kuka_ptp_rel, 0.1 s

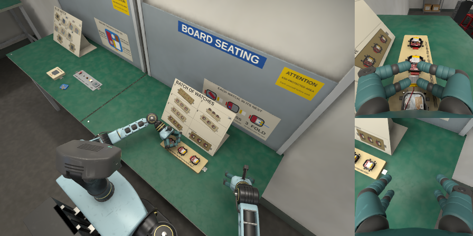R joints 73 92 -70 122 -91 58 -83, 483 -326 985, 52 25 -82, 43 -90 -1, 87, tips 19 -52 131, 19 52 131, -19 52 131, -19 -52 131. L joints 26 27 -28 89 -89 72 -157, 493 38 868, 3 -89 -46, -100 -3 0, 8, tips 19 12 109, 19 -12 109, -19 -13 109, -19 13 110. Torso joints 661. Base. Camera 63 -309 1891, 46 38 -81, 64 -77 0

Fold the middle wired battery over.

R: GRIP(87.3)
L: GRIP(21.6)
L: SET_thumb({thumb_x 0.0, thumb_y 9.5, thumb_z 0.1})
L: SET_index({index_x 0.0, index_y -9.8, index_z -0.5})
L: SET_middle({middle_x 0.0, middle_y -11.0, middle_z 0.1})
L: SET_ring({ring_x 0.0, ring_y 10.9, ring_z 0.0})
